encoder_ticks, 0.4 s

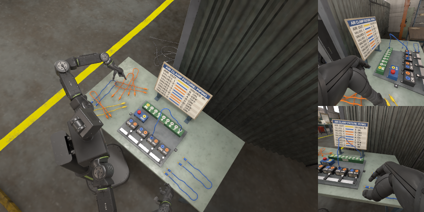R joints 114 106 -104 103 126 -71 -9, 372 -420 282, -15 55 -82, 97 26 0, 14, tips 12 20 105, 13 58 105, 5 36 63, -9 34 56, -18 33 50. L joints 44 111 -55 103 151 -57 -27, 370 422 283, -15 -55 -82, -97 26 0, 60, tips 12 11 103, 13 -87 104, 5 -37 62, -8 -34 55, -18 -33 50. Torso joints 812. Base. Camera 195 -423 1652, 25 35 -90, 92 -39 10
3340,3249,863,3220,3487,1237,1950,14,12,20,105,13,58,105,5,36,63,-9,34,56,-18,33,50,2549,3308,1424,3224,3766,1402,1742,60,12,11,103,13,-87,104,5,-37,62,-8,-34,55,-18,-33,50,812,0,0,2048

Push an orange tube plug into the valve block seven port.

3340,3248,861,3215,3489,1235,1944,14,13,20,105,12,58,105,5,36,63,-9,33,55,-18,33,49,2548,3310,1427,3230,3764,1406,1747,60,12,11,103,12,-88,104,5,-37,62,-8,-33,55,-18,-32,50,812,-2,73,1935
